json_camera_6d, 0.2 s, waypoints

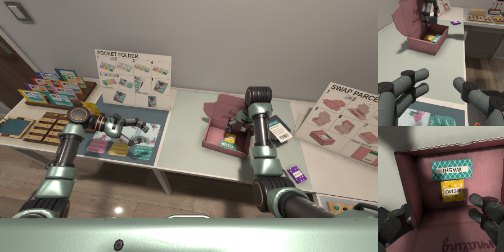R 242 25 756, 0 56 83, -92 -32 21, 80, tips 0 -49 146, 12 48 147, -12 48 147. L -191 36 669, 88 27 39, -1 83 -56, 34, tips 0 26 145, 12 -25 147, -12 -25 147. Base. Head 0 56. Camera 1545, 0 -56 -83
{"right": {"position": [0.242, 0.025, 0.756], "rotation": [-0.383, 0.767, -0.515, -0.924, -0.320, 0.210], "gripper": 0.080, "thumb": [0.000, -0.049, 0.146], "index": [0.012, 0.048, 0.147], "middle": [-0.012, 0.048, 0.147]}, "left": {"position": [-0.191, 0.036, 0.669], "rotation": [0.473, -0.486, -0.735, -0.008, 0.832, -0.555], "gripper": 0.034, "thumb": [0.000, 0.026, 0.145], "index": [0.012, -0.025, 0.147], "middle": [-0.012, -0.025, 0.147]}, "base": [0.000, 0.000, 0.000], "head": [0.001, 0.979]}

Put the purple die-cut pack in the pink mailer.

{"right": {"position": [0.322, 0.072, 0.727], "rotation": [-0.627, 0.644, -0.439, -0.779, -0.520, 0.349], "gripper": 0.089, "thumb": [0.000, -0.054, 0.145], "index": [0.012, 0.053, 0.147], "middle": [-0.012, 0.053, 0.147]}, "left": {"position": [-0.190, 0.036, 0.669], "rotation": [0.475, -0.485, -0.734, -0.008, 0.832, -0.555], "gripper": 0.034, "thumb": [0.000, 0.026, 0.145], "index": [0.012, -0.025, 0.146], "middle": [-0.012, -0.025, 0.146]}, "base": [0.000, 0.000, 0.000], "head": [-0.004, 0.979]}
